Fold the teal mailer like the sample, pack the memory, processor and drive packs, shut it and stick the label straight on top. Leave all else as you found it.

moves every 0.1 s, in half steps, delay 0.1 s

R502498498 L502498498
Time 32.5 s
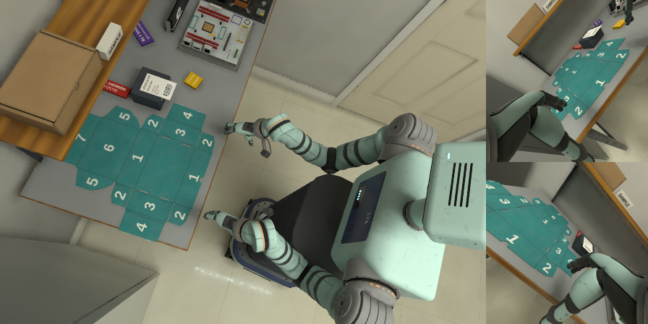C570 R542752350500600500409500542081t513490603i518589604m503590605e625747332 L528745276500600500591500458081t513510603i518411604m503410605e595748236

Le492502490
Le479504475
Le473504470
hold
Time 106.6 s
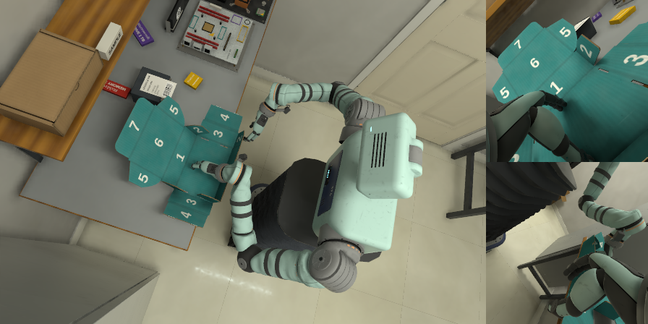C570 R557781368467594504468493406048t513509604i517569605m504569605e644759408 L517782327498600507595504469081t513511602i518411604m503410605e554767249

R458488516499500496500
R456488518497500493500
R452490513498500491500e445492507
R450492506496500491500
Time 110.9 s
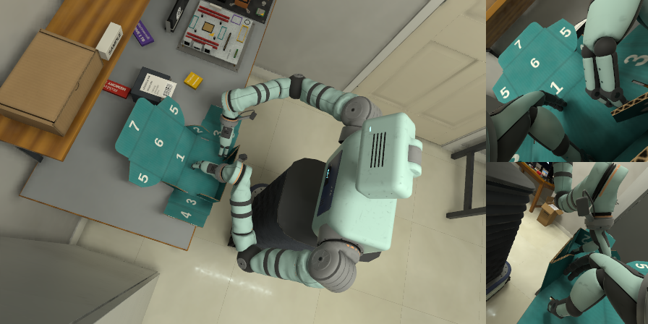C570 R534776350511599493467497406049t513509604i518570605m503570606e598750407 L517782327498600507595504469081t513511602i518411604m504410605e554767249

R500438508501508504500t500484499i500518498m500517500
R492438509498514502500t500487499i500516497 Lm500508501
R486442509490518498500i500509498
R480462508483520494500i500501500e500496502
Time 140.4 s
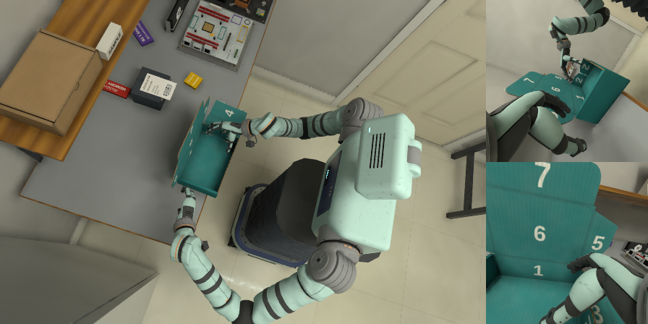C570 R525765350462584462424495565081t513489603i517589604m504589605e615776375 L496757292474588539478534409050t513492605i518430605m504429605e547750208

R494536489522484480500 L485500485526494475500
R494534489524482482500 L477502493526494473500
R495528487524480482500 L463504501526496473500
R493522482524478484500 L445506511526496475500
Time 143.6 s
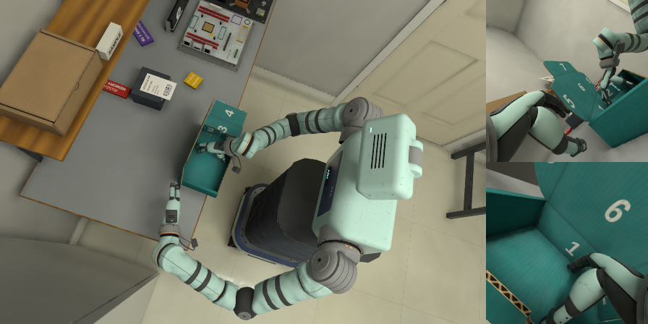C570 R521782342495600495406497535081t512489603i517589604m503590604e601770375 L493757298497574567503567426050t513492605i517430605m504429605e552758214

Rt501501500m500500502 L545496519
L541496529502498500500
L536498536502496500500i502497500
Rm501500502 L526498542500496500500
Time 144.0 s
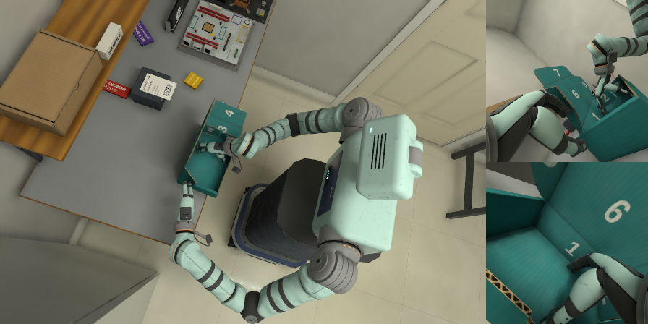C570 R521782342494600495406496535081t512489603i517589604m503590605e601770375 L501757302495574567505567426049t513492605i517431605m504429605e556761213

Rt502501500 L516498544498496500500
Rt502502500 L508498542500496500500
L501498537500496500500
Rt502504501 L495498534500496500500i499500500
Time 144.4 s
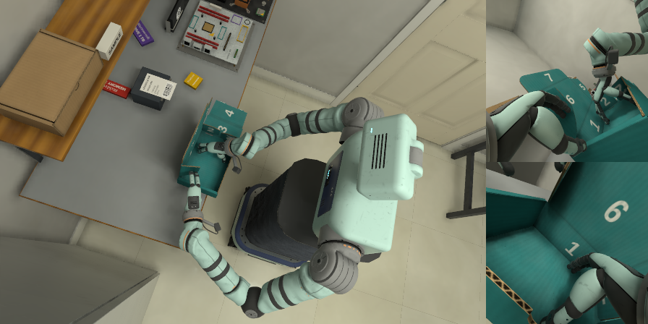C570 R521782342494600496406496535081t512489602i517589604m503590605e601770375 L505757310493574567508567426050t513492605i519429605m504430605e556763217

L491498533500496500500i499501500m500499501
Rt502505502 L488498528
Rt502506502 L485498523498498500500m500498501
L482498519
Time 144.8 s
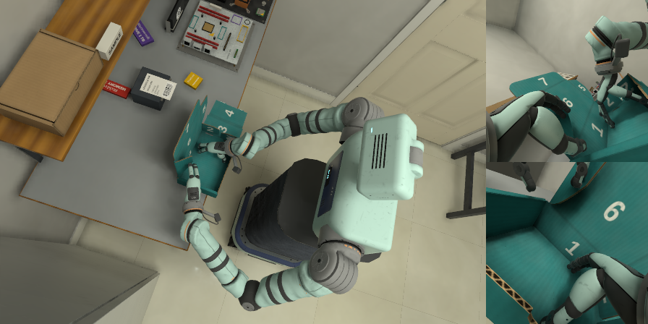C570 R521782342494600496406496535081t513490602i517589604m503590605e601770375 L503757317491574567509567427049t513492605i518429605m504431605e554763221

Rt502506501 L481498514500498500500
Rt502505501m501499502 L482500511e494502517
Rt502504500 L482498507m499497500
Rm500498501 L487498505
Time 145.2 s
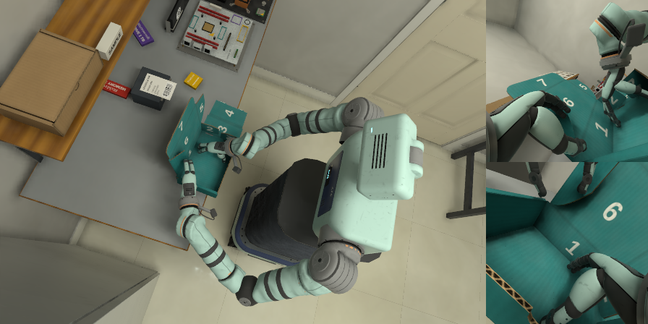C570 R521782342494600495406496535081t513490603i517589604m504591606e601770375 L499757320491574567510567427050t513492605i518429605m504430606e551763226

Lm499497500
Rt502504501m500497501 L498500502
hold
hold
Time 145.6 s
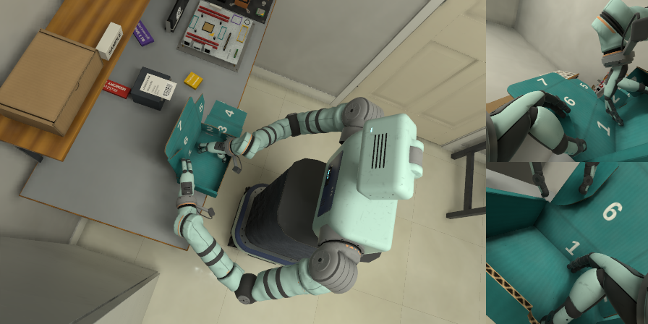C570 R521782342494600495406496534081t513490602i517589604m504591605e601770375 L498757320491574567510567427050t513492605i518429605m504429605e551763226

Rm500497501
hold
hold
Rm500496502
hold
Lm499499500
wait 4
Rm500495502
hold
Rt501505501
hold
hold
Lm499500500
Lm499500500
Rm500494502 Lm500500499
Lm500500499
Lm500499500
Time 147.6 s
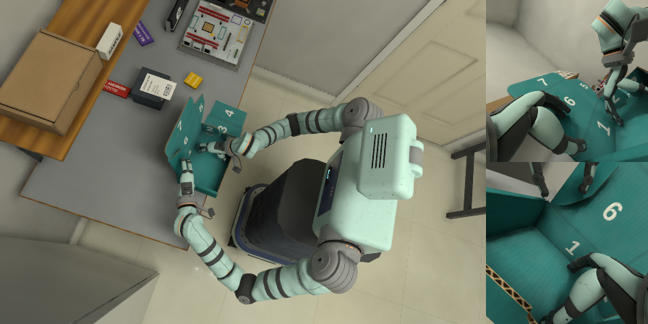C570 R521782342494600495406496534081t513490602i517589604m504590605e600770375 L498757320491574567510567427050t513492605i518429605m503429605e551763226

Lm500500501
hold
hold
Rm500493502
hold
hold
Lm500499500
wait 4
Rm500492502
hold
Lm499499501
hold
hold
Rm500492503
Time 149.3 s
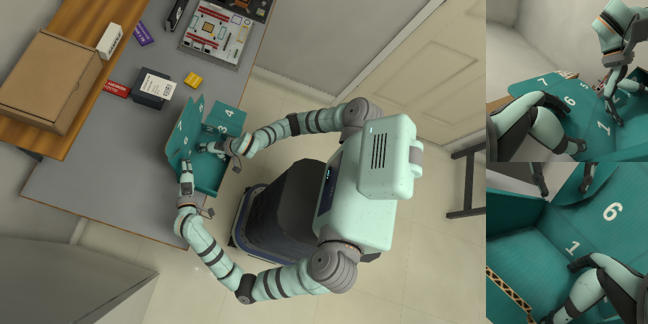C570 R521782342494600495406496534081t513490602i517589604m503590605e600770375 L498757320491574567510567427050t513492605i518429605m503429606e551763226

hold
Lm500499500
hold
Rm500492502
Lm500499499
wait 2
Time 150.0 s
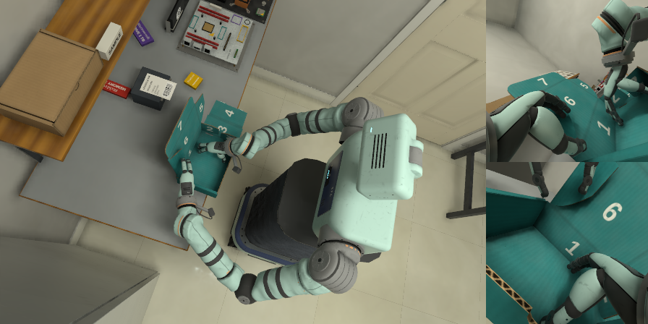C570 R521782342494600495406496534081t513490602i517589604m503590606e600770375 L498757320491574567510567427050t513492605i518429605m503429605e551763226

hold
hold
hold
Rm500492501 Lm500499501
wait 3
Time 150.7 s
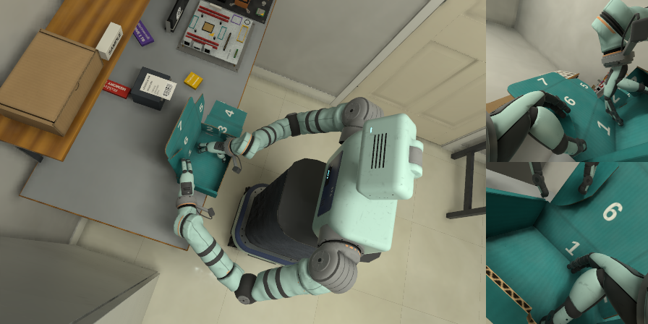C570 R521782342494600495406496534081t513490602i517589604m503590605e600770375 L498757320491574567510567427050t513492605i518429605m504429605e551763226

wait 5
Rm500492503 Lm499500500
hold
hold
hold
Rt500512503i500491501m500492500 L517496489t500505500i500495500m499494500
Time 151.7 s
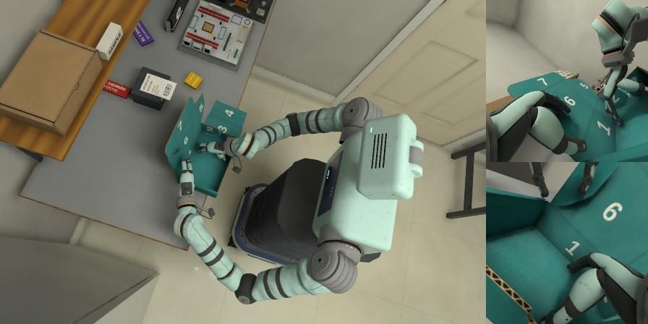C570 R521782342494600495406496534081t513490602i517589604m503590605e600770375 L498757320491574567510567427050t513492605i518429605m503429605e551763226

Rm500488500 L533492478t500511500i500490500m499487500
Rt500512502m500488500 L538490473t500516500i500485500m500479499
Rt500509502i500499500m500498501 L541488470t500515499i500489500m500477498
Rt500524503i500491501m500492502 L542486464i500492499m501481497
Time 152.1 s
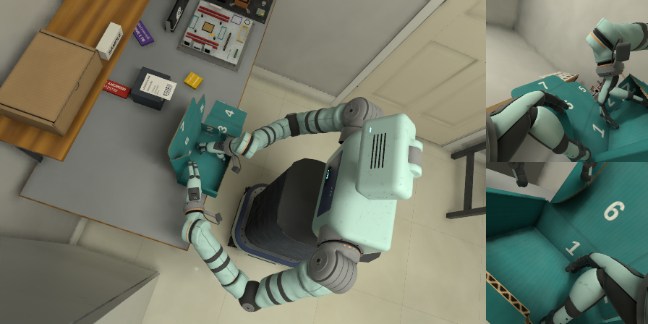C570 R520782342495600495406497534081t513489603i517580605m503589604e600770375 L505755315490574567511567427077t512505605i518416606m503414605e555764220

Rt501538501i500481501m500486502 L543480458498500500500
Rt502549497i500475499m500481502 L542464464495492495500m501500500e519490457
Rt502547495i500477498 L539452477492484490500m500508502
Rt503542492i500484497m500483499 L531442496486478487500m500509502
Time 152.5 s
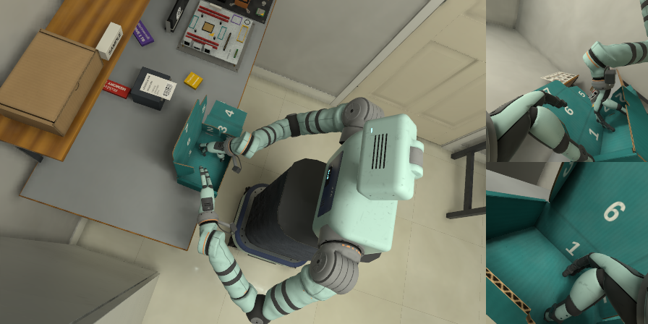C570 R521781342496600494406498534054t512504605i517561606m503580605e600770375 L515749306489576564516565426081t513510603i518411604m503402603e560763210

R497520505t503526495i500499500 L524440511485474485500
R499500506t501499500i500508501m500493500 L517448518485470483500m500503501e451474521
R505472505500498500500t499476505i500516502m500492502 L516462522485470483500e448478536
R514446513504488503500t498472504i500522500m500499502 L512486529485472485500m500501500e458488547
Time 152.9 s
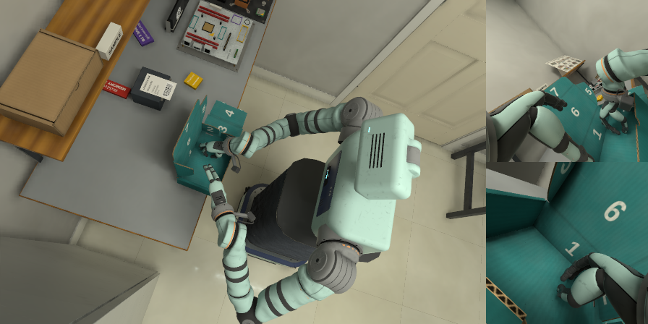C570 R520780343495600495406497534025t514527603i517560605m504569605e600770375 L519738308486585550541551425081t513511603i518411604m503410605e549756212

R516456513503488505500t499474502i500518500m500508501 L506502522492482490500e479498534
Ri500511500
hold
L502498498500500500500
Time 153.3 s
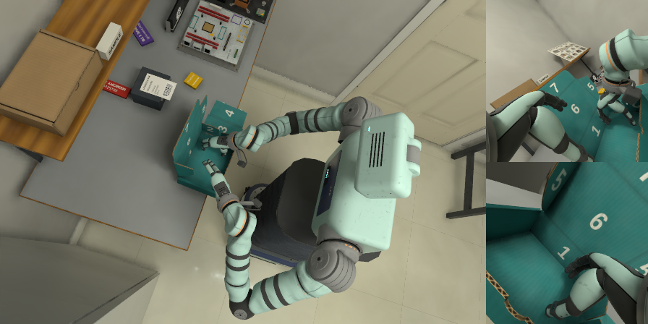C570 R522775344493600496404495528061t513503605i518578605m504576606e600770376 L520738311485588546549547427081t513511603i518411604m503410605e547755216

R500498500
Rm500501500
R504494503500498500500 L503500505498498500500
R506480509504494503500 L500506512496492497500
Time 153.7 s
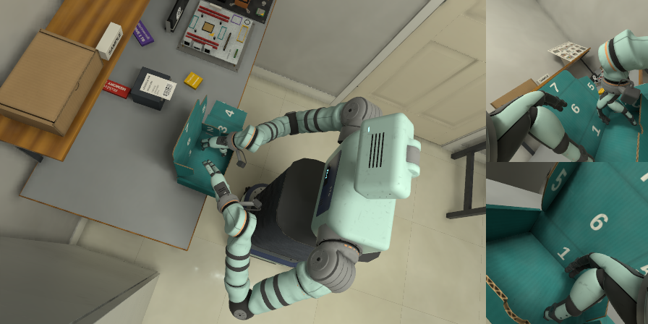C570 R522775344494600496404495528064t513501605i518578605m504577606e600770376 L520738311485588546550546427081t513511603i518411604m503410605e547755216

R511464518507488506500 L497518524493486493500
R519448528509478508500 L496534538488480489500
R527436538511470508500 L492546547484472487500
R530434541512468511500 L492550549483470484500
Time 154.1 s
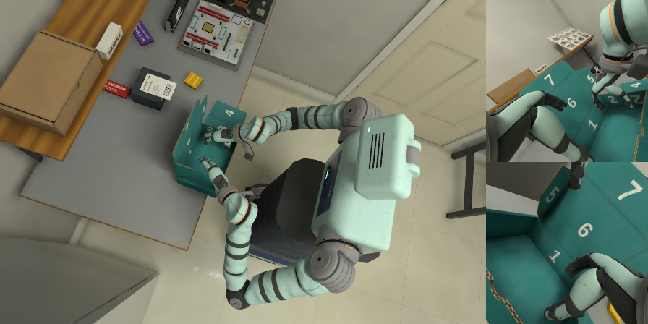C570 R525765349489599501402489515064t513501605i518578605m504578606e600768381 L518744317486592537562538431081t513511603i518411604m503410605e545756223

R532448545512470511500 L495554546483470484500
R540478553512470511500 L494560538485470485500
R547504561512470511500 L496564530485470485500
R552518566514470511500 L498570522482470486500
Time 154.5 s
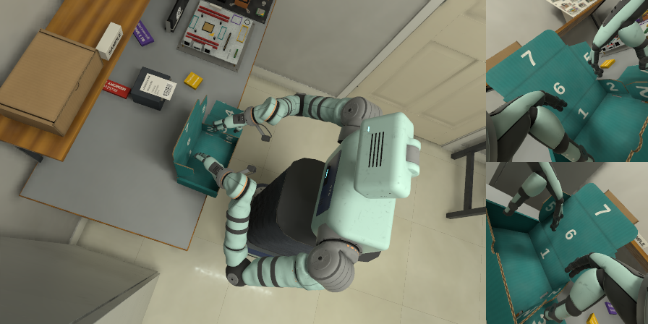C570 R533758363478597507403479487064t513501605i518578605m504578606e612764399 L516760327492597521582518446081t513511603i518411604m503410605e546761242

R554526568514470511500 L500574518482470486500
R554530568512468511500 L499576516485470485500
R554532568512468511500e624472531 L500568512486474487500
R554532568514470509500e614466519 L501536504493486494500
